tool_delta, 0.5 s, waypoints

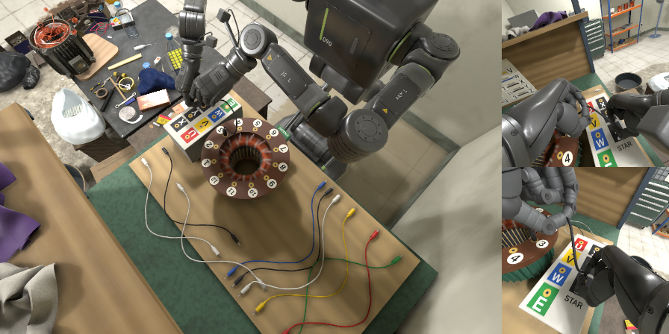R -175 689 496, 33 90 -28, -67 1 -74, 0, tips 25 35 106, 19 54 104, 7 45 63, -10 43 56, -22 42 51. L -149 585 448, -37 91 17, 73 17 66, 0, tips 18 -42 106, 19 -51 107, 7 -45 63, -10 -43 56, -22 -42 51. Base. Camera 832, -2 93 37, 100 2 0

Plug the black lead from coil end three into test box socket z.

R501499500502499501500t495497499i499507502m500499507r500498506l501498505 L501499501t502485490i503514490m500500500r500500500l501501501 B500500500
